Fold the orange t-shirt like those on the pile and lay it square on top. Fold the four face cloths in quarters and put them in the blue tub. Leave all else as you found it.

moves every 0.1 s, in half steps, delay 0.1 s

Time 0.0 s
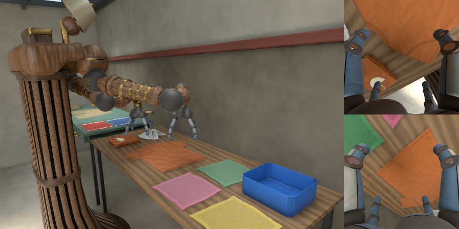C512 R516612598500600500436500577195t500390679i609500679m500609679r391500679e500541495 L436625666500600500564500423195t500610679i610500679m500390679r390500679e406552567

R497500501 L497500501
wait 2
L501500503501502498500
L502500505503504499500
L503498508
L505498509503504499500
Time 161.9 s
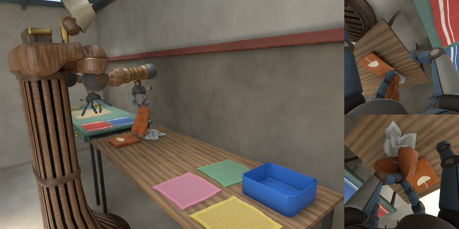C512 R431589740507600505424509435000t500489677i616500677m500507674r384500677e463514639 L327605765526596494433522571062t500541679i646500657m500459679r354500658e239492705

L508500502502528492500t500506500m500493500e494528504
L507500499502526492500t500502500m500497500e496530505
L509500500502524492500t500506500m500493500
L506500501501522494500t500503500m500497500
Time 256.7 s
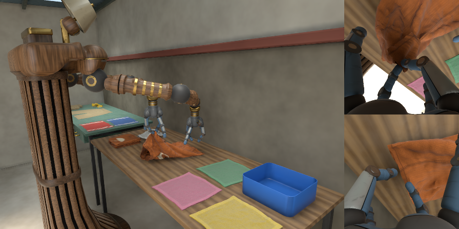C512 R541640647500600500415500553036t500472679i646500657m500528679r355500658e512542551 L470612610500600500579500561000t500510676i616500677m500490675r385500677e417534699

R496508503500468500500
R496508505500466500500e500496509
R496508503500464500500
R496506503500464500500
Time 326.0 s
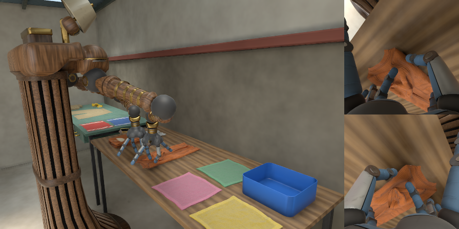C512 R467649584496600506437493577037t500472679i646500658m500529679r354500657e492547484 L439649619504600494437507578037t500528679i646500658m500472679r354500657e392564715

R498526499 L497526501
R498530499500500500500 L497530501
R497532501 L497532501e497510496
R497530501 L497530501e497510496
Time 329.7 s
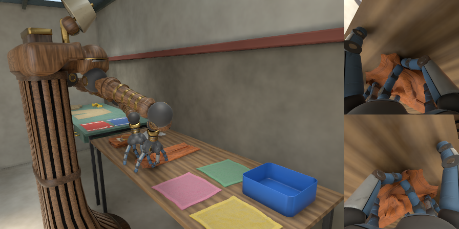C512 R465660587490599513438484576000t500488675i616500677m500507673r382500676e488555482 L441660616510599488438515577000t500512676i615500677m500493673r383500676e388571715

R498496499506502505500 L497496501493498496500
R498490499511504510500 L496490503486494491500
R499486497512506512500 L496488505485494490500
R501484498512506512500r501500500 L496486503485494490500
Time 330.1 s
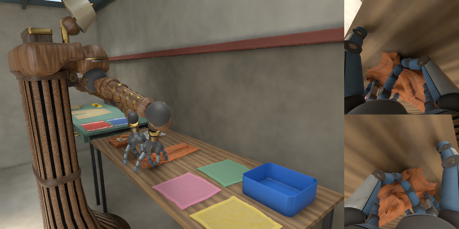C512 R465658587485597518440477577000t500488675i616500677m500507673r383500677e486554479 L441658616514597483437522574000t500512676i615500677m500492673r384500677e383572717

R503484499512506512500r501500500 L498484504486492491500
R503484499510508512500 L498482504486490493500
R502482501512508512500 L498480504484490492500e456506523
R502480501512508512500 L500480504484490492500e454508522
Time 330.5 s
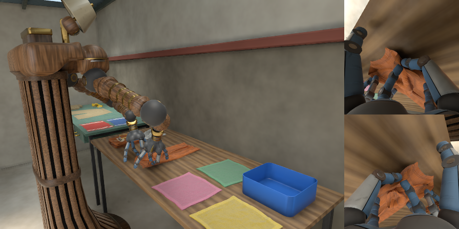C512 R465654587478594526447466578000t500488675i616500677m500507673r384500677e482551473 L441655616521594473434534567000t500512676i615500677m500492673r384500677e373575722

R504478502511510514500 L501480507484490492500
R504478502511510514500 L502480505483488494500
R506478501511510514500 L501478507481486493500
R507478504511510514500 L501478507480486495500
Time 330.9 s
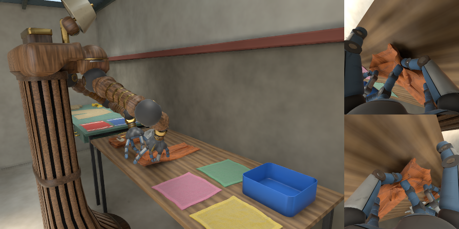C512 R466649588470589536457454578000t500488675i616500677m500507673r384500677e477549467 L442650617529589464431545556000t500512676i615500677m500492674r384500677e363577726

R507478504510510516500 L503478508479484497500
R508478506509510518500t500513492 L506476510479484497500t500486491
R510476507509512518500 L506476510479484497500
R508476506510510516500 L506478510479484498500
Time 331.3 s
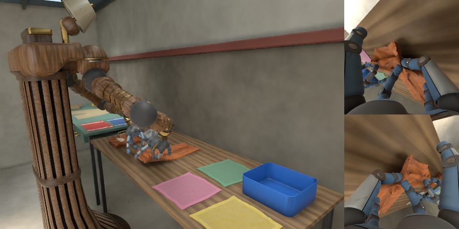C512 R468644589463582545469444577000t500488675i616500677m500508673r384500677e473550463 L444644619536582455426555540000t500512676i615500677m500492674r384500677e351581727

R505486503506506510500 L504486506485490499500
hold
hold
hold
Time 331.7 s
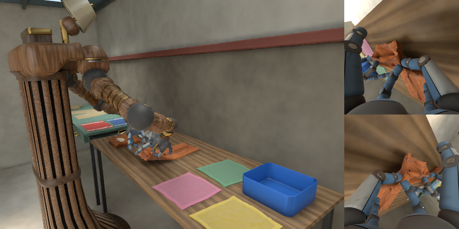C512 R469641590460577549476440576000t500488675i616500677m500508673r384500677e470551462 L445641620539577450424558531000t500512676i615500677m500492674r384500677e344583728

hold
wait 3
R505490504503506508500 L504490506491492500500
R512478508506510516500 L509478513479482501500
R515474510506512519500 L510474516474480503500
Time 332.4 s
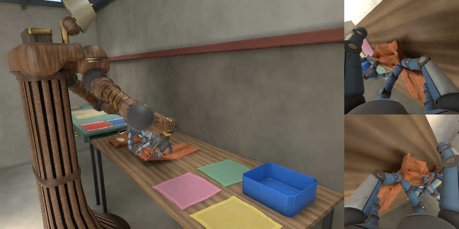C512 R470640590459576550479439576000t500488675i616500677m500508673r384500677e470552461 L446640620540576449424559527000t500512676i615500677m500492674r384500677e342584728

R517474511507512521500 L511474519474480503500
R522476511506512521500 L515476520475480506500
R523476511505512522500 L515476520472480507500
R522476513505514522500e505510509 L516476521471480508500
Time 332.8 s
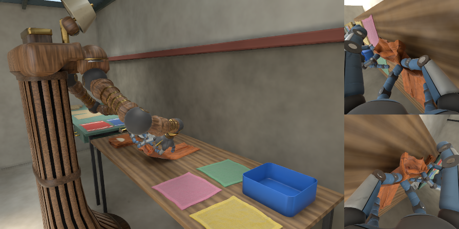C512 R474634593453567557495433574000t500488675i616500677m500508673r384500677e468556461 L449634624547567442419559504000t500512676i615500677m501492674r384500677e333588726

R522476515503514521500e508508511 L518478522471480508500
R525478517500512522500 L520478523472480511500e481508493
R527478518500512522500 L521478526472480513500
R529480518500512522500 L524480525472482513500
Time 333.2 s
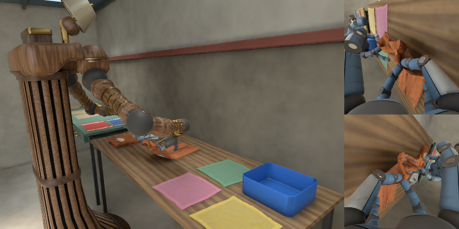C512 R479628596448558563514433573000t500488675i616500677m500508673r384500677e470558464 L453629628551558436417551479000t500512676i615500677m501492674r384500677e327590724

R528482520499514524500 L524480523471482515500
R527482522497514525500 L526482524470482516500
R529482523495512524500 L527482527470482516500
R530484526493512523500e528498525 L529484527472482517500
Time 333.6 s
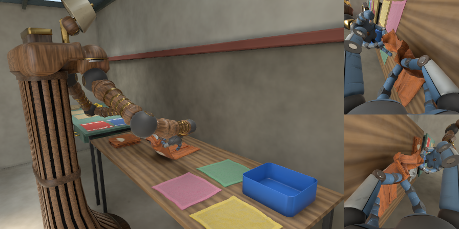C512 R486624601445549567533439572000t500488675i616500677m501508673r384500677e473561468 L459624634554549432416534458000t500512676i615500677m501492674r384500677e325593722

R532486527492514525500e529498527 L531486528473482518500
R533488527492514525500m499483488e527498527 L532488527472484520500
R533488527490512524500 L532490527472484520500
R533490527488512525500 L533490529474484521500
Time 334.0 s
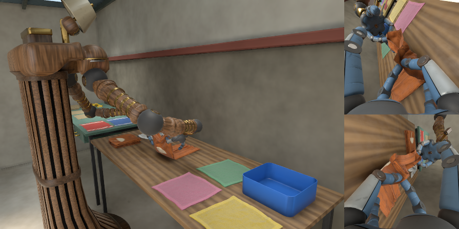C512 R493620607443542570551452571000t500488675i616500677m501508673r384500677e479560474 L466620640556542429419511442000t500512676i615500677m501492674r384500677e327596719

R533492527488514525500 L533492529476484522500
R533494527485514526500 L533494527476486522500e526496502
R533496529483514525500 L533496527476486522500
R534498530483514525500 L534498530478486523500
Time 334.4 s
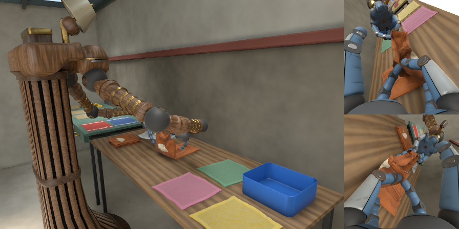C512 R501618613441538571565471570000t500488675i616500677m501508673r384500677e486559482 L474618646558538428427485434000t500512676i615500677m501492674r384500677e332597719

R535498528481514524500e520512536 L534500530481486522500
R535500528479514525500e516520537 L534500530482488523500
R533504529479514525500e515518538 L533502529482488523500
R531506528478514523500 L533504527484488523500
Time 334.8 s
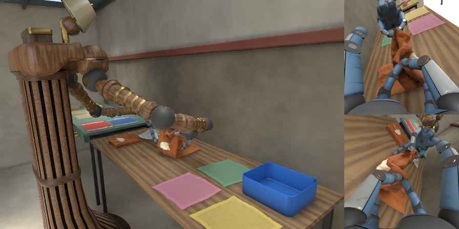C512 R509617620441537571576495565000t500488675i616500677m501508673r384500677e491561490 L482618652558537427438462431000t500512676i615500677m502492674r384500677e338595720

R531506528478514523500e520502536 L532506527485488522500
R532508527475516524500e517508537 L532508527487488522500
R529510527475516524500 L532510527489488523500
R532510527474516521500 L531510524489488522500
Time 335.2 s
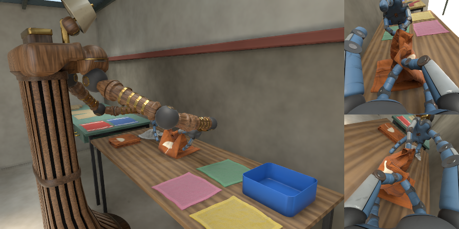C512 R516619626441539571581521555000t500488675i616500677m501508673r384500677e495562498 L490619659558539428452444432000t500512676i615500677m502492674r384500677e346591721

R530514526474516521500e517500539 L529514523491488522500
R526514524475516519500e516502537 L528514525494488522500
R524516523473516518500e520488536 L527514522494488522500
R525514521472518517500e525476536 L525516521494488522500
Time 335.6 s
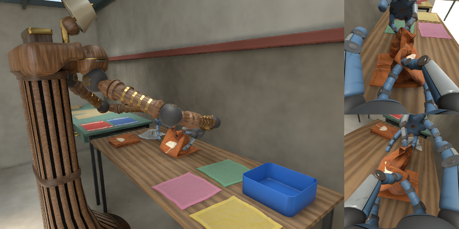C512 R523622632443543570581543540000t500488675i616500677m501508673r384500677e499561507 L497622664556543430469432433000t500512676i615500677m502492674r384500677e353586723

R523516522474518516500 L523518520497490521500
R521518521475516515500e516488537 L523518518499490520500e537468507
R522518519473516514500e512498535 L523518518499488520500e537466507
R520518519474518512500 L521520517499488520500
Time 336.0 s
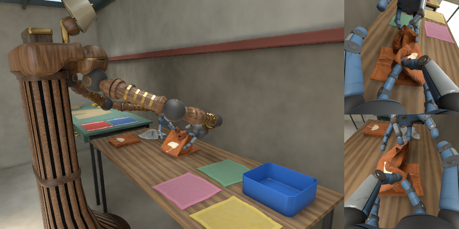C512 R529626636445550567578560519000t500488675i616500677m501508673r384500677e504557514 L503626669554550432486426434000t500512676i615500677m502492674r384500677e361580724

R515520519474518512500 L519520516499490520500
R514522516473516509500 L517520515501490521500
R514520516474516507500 L516520512502490519500
R514522513475516506500 L514520511505488518500
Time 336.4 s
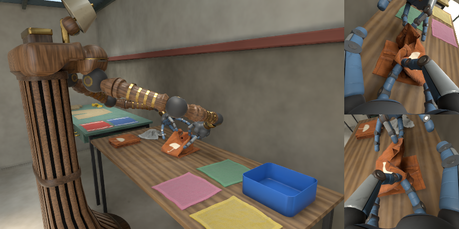C512 R533631640448558563572569497000t500488675i616500677m501508673r384500677e506554522 L507631672551558436503425434000t500512676i615500677m502492674r384500677e368574725

R510522512478516505500 L514522509505488518500
R510520512479516503500 L512522508505490518500
R508520511479516503500 L510522507505490518500
R506520510479516503500e512472530 L510520507506490516500
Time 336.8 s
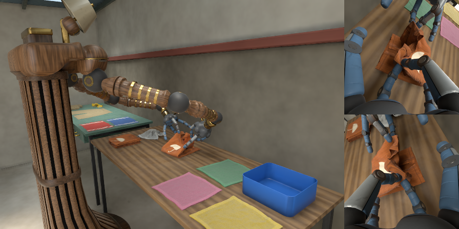C512 R537636643452566558567570476000t500489675i616500677m501508673r384500677e509550528 L511636675547566441518428433000t500512676i615500677m502492674r384500677e375569724

R505518507479514501500 L508518506506492514500
R503510504 L503512504505494509500
R499504502496502498500 L499504502503498504500
hold
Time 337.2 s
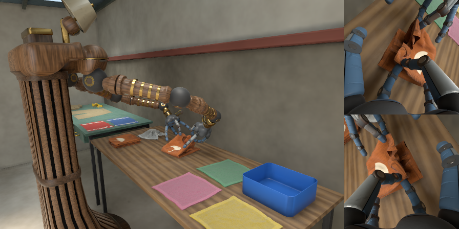C512 R539640645456573553563566461000t500489675i616500677m502508673r384500677e511545532 L513640676543572446530432433000t500512676i615500677m502492674r384500677e381565723

hold
hold
hold
hold
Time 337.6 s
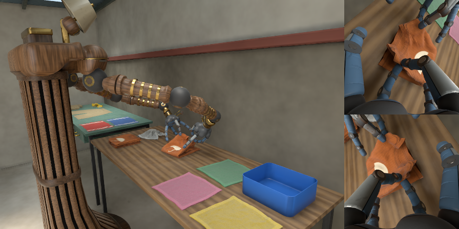C512 R539640645457573553564566460000t500489675i616500677m502508673r384500677e511545532 L513640676543573447530433432000t500512676i615500677m502492674r384500677e381565723

hold
hold
hold
hold
